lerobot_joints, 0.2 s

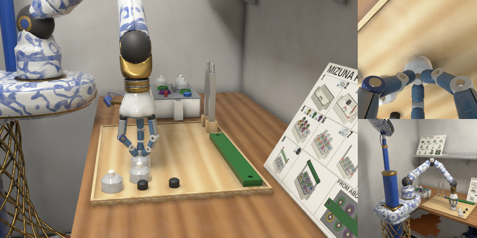R joints 25 53 -38 101 47 42 -109, 352 -380 54, 1 -2 -100, 93 37 0, 10, tips 0 -12 146, 12 7 146, -11 7 146. Torso joints 586. Base. Camera 315 -1283 394, 14 95 -28, 99 -15 0
{"j1.pos": 24.7, "j2.pos": 52.9, "j3.pos": -37.6, "j4.pos": 101.0, "j5.pos": 46.6, "j6.pos": 41.5, "j7.pos": -109.3, "grip.pos": 7, "thumb_x.pos": 0.0, "thumb_y.pos": -12.2, "thumb_z.pos": 146.4, "index_x.pos": 11.9, "index_y.pos": 7.2, "index_z.pos": 145.9, "middle_x.pos": -11.2, "middle_y.pos": 7.4, "middle_z.pos": 146.0, "t1.pos": 585.5, "forward.pos": 0.0, "left.pos": 0.0, "turn_left.pos": 0.0}

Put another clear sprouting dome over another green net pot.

{"j1.pos": 24.7, "j2.pos": 52.9, "j3.pos": -37.6, "j4.pos": 101.0, "j5.pos": 46.7, "j6.pos": 41.5, "j7.pos": -109.4, "grip.pos": 0, "thumb_x.pos": 0.0, "thumb_y.pos": -7.2, "thumb_z.pos": 143.4, "index_x.pos": 5.9, "index_y.pos": 3.2, "index_z.pos": 141.8, "middle_x.pos": -5.2, "middle_y.pos": 2.4, "middle_z.pos": 142.0, "t1.pos": 585.5, "forward.pos": 0.1, "left.pos": 0.2, "turn_left.pos": 0.0}
